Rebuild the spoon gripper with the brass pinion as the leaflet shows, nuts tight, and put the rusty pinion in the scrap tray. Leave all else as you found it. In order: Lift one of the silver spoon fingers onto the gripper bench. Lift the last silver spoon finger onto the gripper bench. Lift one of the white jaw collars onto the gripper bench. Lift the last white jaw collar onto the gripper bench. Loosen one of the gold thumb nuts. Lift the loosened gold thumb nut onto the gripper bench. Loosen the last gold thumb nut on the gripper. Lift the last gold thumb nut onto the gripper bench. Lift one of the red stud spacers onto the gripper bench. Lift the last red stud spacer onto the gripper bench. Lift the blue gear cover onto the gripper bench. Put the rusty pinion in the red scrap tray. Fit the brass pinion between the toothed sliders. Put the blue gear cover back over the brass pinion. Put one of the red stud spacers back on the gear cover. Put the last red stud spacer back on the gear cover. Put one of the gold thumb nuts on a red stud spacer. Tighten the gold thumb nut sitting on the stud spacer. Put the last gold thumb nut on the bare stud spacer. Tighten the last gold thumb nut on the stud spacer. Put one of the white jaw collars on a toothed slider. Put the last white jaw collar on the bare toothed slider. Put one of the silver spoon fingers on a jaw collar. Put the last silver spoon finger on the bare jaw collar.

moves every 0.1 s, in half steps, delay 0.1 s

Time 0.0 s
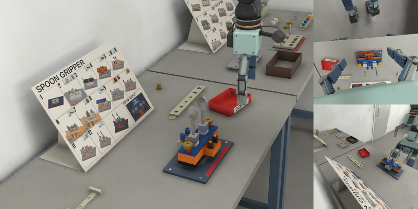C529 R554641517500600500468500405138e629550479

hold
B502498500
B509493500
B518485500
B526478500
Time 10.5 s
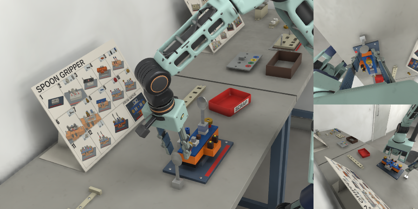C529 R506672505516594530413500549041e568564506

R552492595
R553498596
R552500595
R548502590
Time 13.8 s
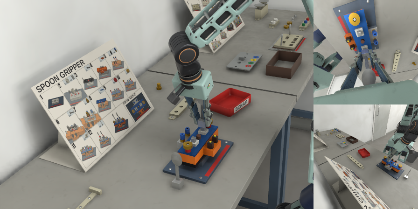C529 R524671538517594530413500549023e585554516

R543484578
R548506587
R543540578
R534570560
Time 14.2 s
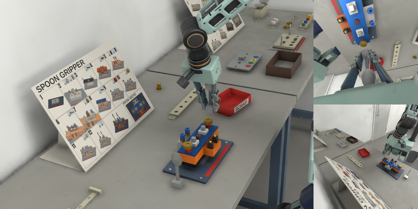C529 R534670555517594529413500549023e591553519

R523592538e452518526
R512596521
R506584508
R503566500
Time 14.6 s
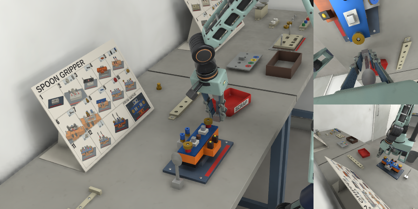C529 R538689563518594530413501549023e579557524

R500544500
R500528500
R500514500
hold
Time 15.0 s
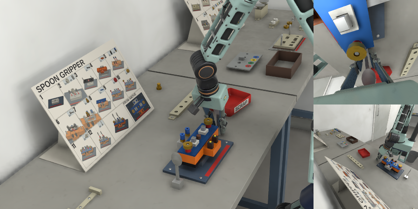C529 R538698563517594530413500549023e574560525

R500502500
hold
R500500500
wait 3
R500500500500500500518
hold
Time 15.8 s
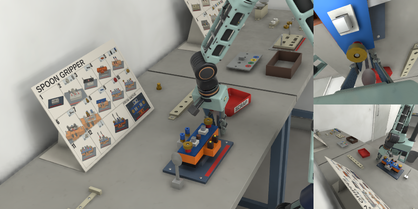C529 R538698563517594530413500549026e574560525

hold
hold
hold
hold
R500482500498500501500
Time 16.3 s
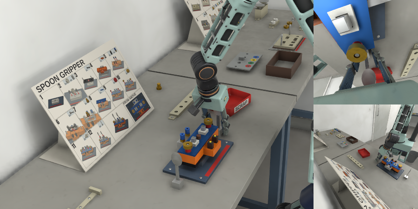C529 R538698563517594530413500549041e574560525

R499460498495500504500
R496434493489500506500
R492416484484500508500
R478414464479502512500
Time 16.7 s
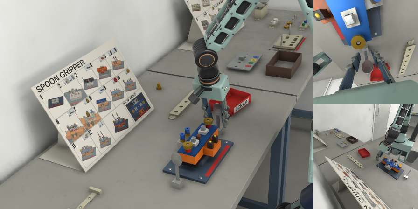C529 R537685561512596523413500549041e586554524

R467430444475502513500
R455458423476500512500
R452486416479500509500
R456506425481500508500
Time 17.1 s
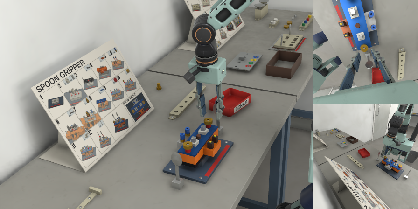C529 R529675546503600507413500549041e594552522

R470518444485500507500
R484526471491500505500
R494528489
R499518498
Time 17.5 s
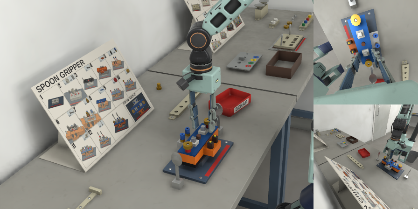C529 R525679538500600500413500549041e591553523

hold
hold
hold
R498500501500500500475
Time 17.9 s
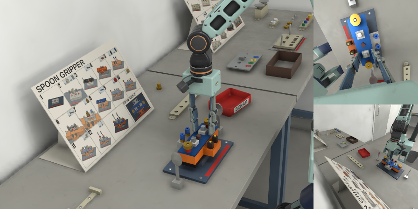C529 R525680538500600500413500549041e589553523

hold
hold
hold
hold
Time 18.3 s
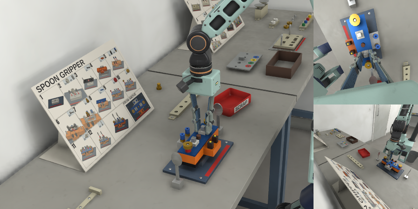C529 R524680538500600500413500549023e589553523

hold
R500500500500500500491
hold
hold
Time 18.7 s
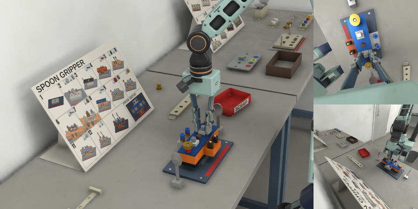C529 R524680538500600500413500549023e589553523

hold
hold
R500484500
R500470500
R500460500
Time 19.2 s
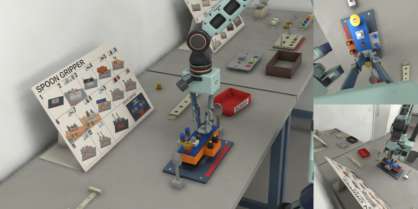C529 R524677538500600500413500549023e591552522

R493460504
R467462514
R439472527
R415488536
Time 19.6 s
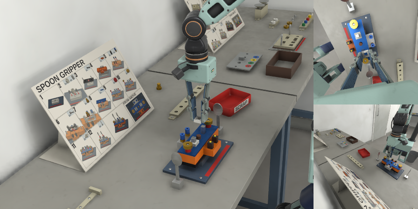C529 R518669541500600500413500549023e590553523

R405508542
R415542536
R433572529
R457590517
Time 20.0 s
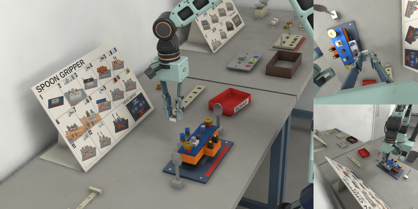C529 R500677549502600499413502549023e572562530

R475596510e448540525
R488584505
R498566501
R502546499
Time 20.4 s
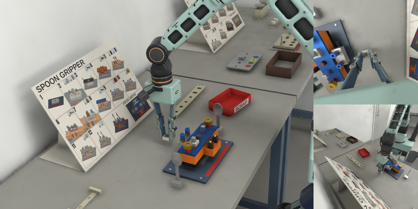C529 R496695551501600500413501549023e562570534

R502530499
R500514500
R500504500
hold
hold
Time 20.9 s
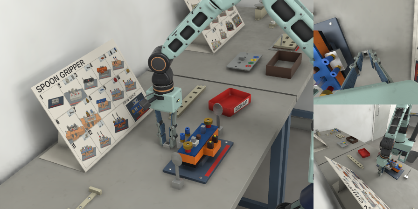C529 R496698550500600500413500549023e561571534

R500502500500500500513
hold
hold
hold
hold
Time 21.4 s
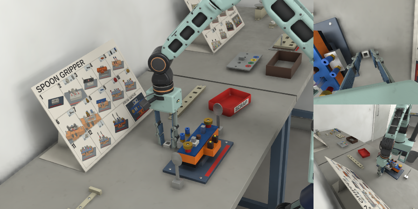C529 R496699550500600500413500549036e561571534

hold
R500482500
R500460500
R502432499
R506414492
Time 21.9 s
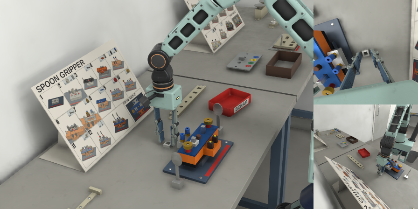C529 R497693550500600500413500549036e564568533

R517408476
R530416460
R544442440
R556468426
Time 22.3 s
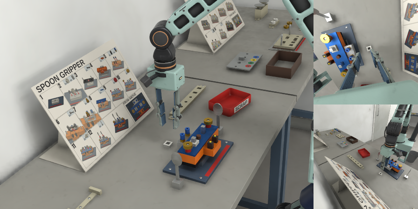C529 R501674544499600500413500549036e577559526

R562490418
R558506422
R546522439
R530534460
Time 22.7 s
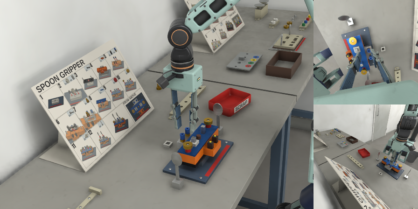C529 R514673527499600500413499549036e586554519

R513536481
R505532493
R500518500
hold
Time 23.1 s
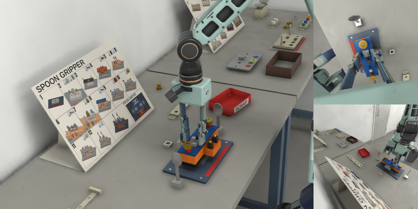C529 R516680523500600500413500549036e584555519

hold
hold
R500500500500500500481
hold
hold
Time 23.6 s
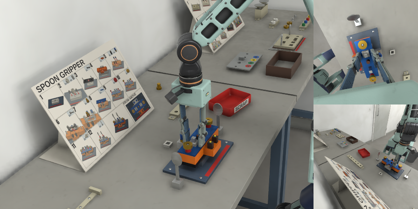C529 R516680523500600500413500549035e584555519

hold
hold
hold
hold
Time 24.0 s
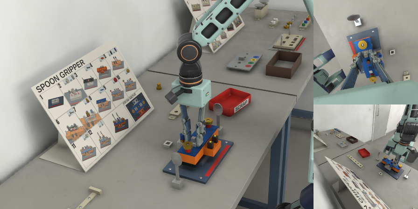C529 R516680523500600500413500549023e584555519

R500500500500500500492
hold
hold
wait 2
R500484500
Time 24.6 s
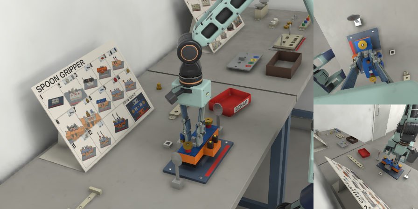C529 R516680523500600500413500549023e584555519

R500470500
R498460501
R494460505
R471464521
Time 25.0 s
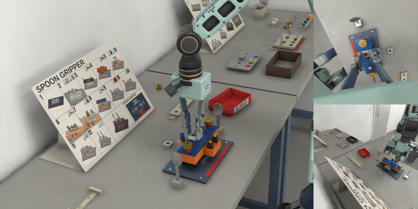C529 R516673524500600500413500549023e588553519

R444470538
R424488552e444526530
R416508558
R425542554
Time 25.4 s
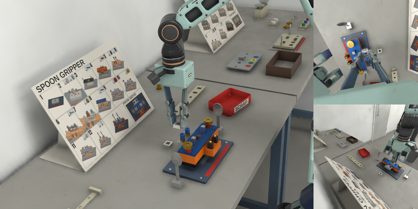C529 R501670534501600499413501549023e577558524

R440572541
R460594527
R479598515
R492584506
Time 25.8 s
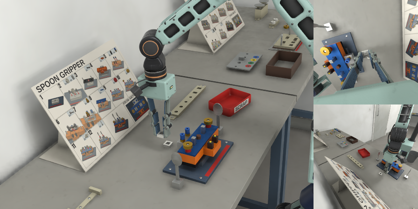C529 R492688541501600499413501549023e563569529

R498564501
R500546500
R500530500
R502514499
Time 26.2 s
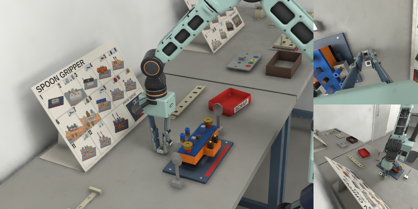C529 R491699541500600500413500549023e558573530

R502504499
hold
hold
R500500500
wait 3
R500500500500500500513
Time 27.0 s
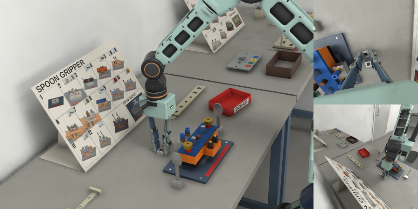C529 R491699541500600500413500549023e558573530

hold
hold
hold
hold
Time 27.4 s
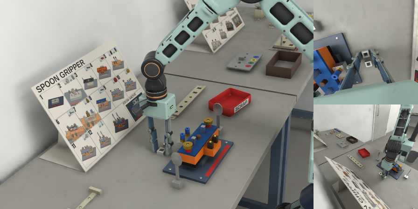C529 R491699541500600500413500549036e558573530

hold
R500482500500498500500
R502460499500496500500
R505432496500490500500
R508414491500482500500
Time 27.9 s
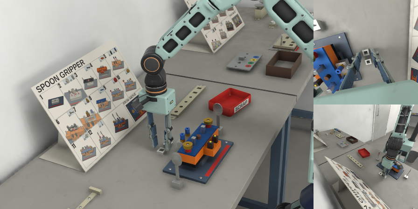C529 R492691541500600500411500546036e562569529

R515404477500478500500
R528410462500474500500
R544434443500474500500
R555458429499476498500
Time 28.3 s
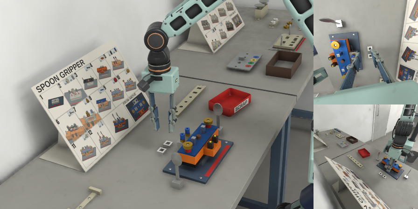C529 R498672533499600500404499529036e575560525

R560484422500478497500
R559500426500480497500
R549508439499484498500
R530512460499490498500
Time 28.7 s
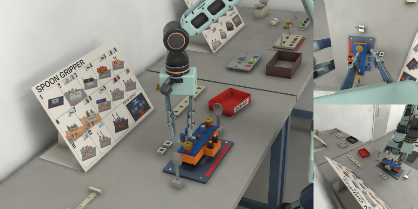C529 R510671518499600500401499514036e585554519

R515510480499494498500
hold
hold
hold
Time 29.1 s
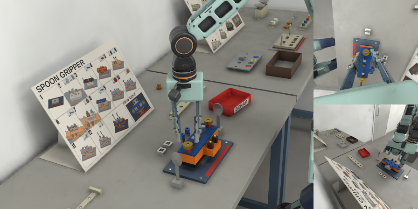C529 R512672515500600500401500511036e585554518

hold
hold
hold
R498510501500500500496
R498522501
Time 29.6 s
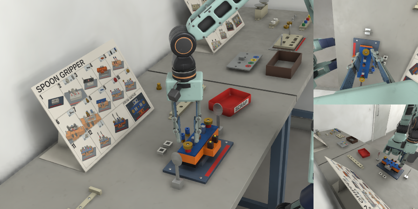C529 R511673515500600500401500511036e585554518

R500526500
R502524499
R500514500
hold
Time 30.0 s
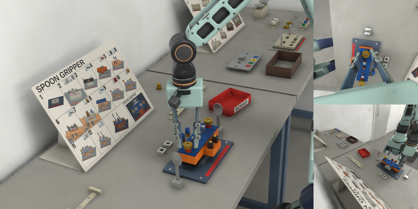C529 R511677515500600500401500511032e582556519

hold
hold
R500500500500500500484
hold
hold
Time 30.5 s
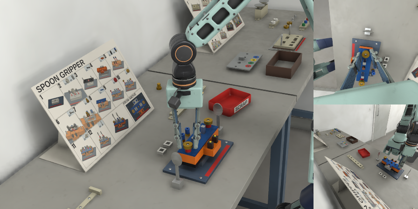C529 R511677515500600500401500511025e582556519

hold
hold
hold
hold
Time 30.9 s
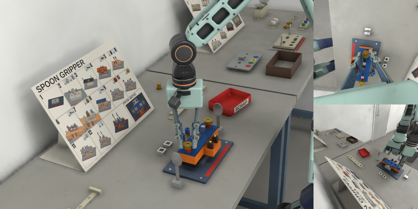C529 R511677515500600500401500511025e582556519

hold
R500500500500458500500
R500500500500414500500
R500500500500398500500
R500500500500398500500e501502523
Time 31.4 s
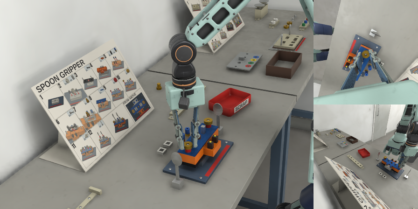C529 R511677515500600500408500462025e582556521

R500500500500398500500
R500500500500398500500
R500500500500398500500
R500500500498398501500
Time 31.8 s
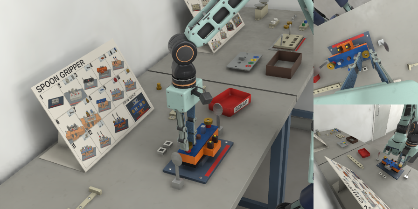C529 R511677515500600500452500413025e582556524

R500500500498398501500
R500500500500396500500
R500500500500396500500
R500500500500398500500
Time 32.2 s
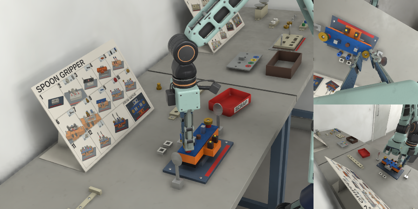C529 R511677515500600500527500404025e582557528

R500500500500398500500
R500500500500396500500e498508533
R500500500500396500500
R500500500500396500500
